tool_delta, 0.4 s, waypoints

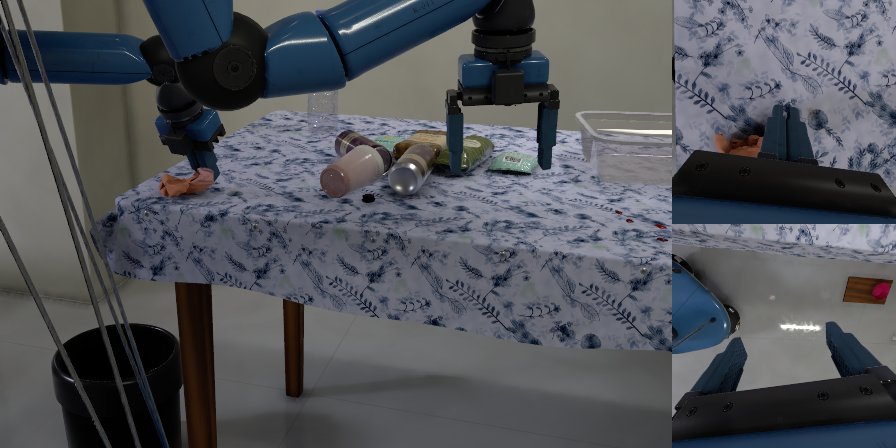R 197 238 878, 7 99 7, 100 -7 -3, 94. L -211 364 1234, 19 89 41, 90 0 -43, 5. Camera 1145, 0 34 94, 100 -1 0

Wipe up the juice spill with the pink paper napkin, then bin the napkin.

R500500500500500499500 L508525516499499501497
